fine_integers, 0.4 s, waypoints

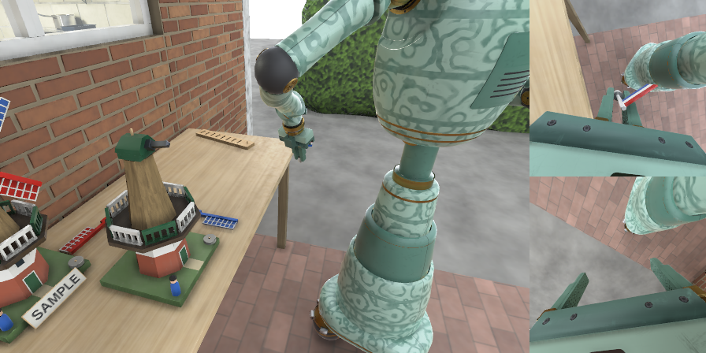R 134 -320 959, -1 0 -100, 0 100 0, 110. L 236 295 923, 13 -31 -94, -92 -39 1, 15. Base. Camera -547 821 1402, 77 -38 -51, -45 -89 -1
13353,-31984,95914,18,-31282,-17,11000,23605,29537,92340,24345,-16116,4143,1501,0,0,0

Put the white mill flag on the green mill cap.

13369,-31965,95928,19,-31281,-10,11000,15117,39997,101620,27167,-12325,4064,0,-5,-7,-2
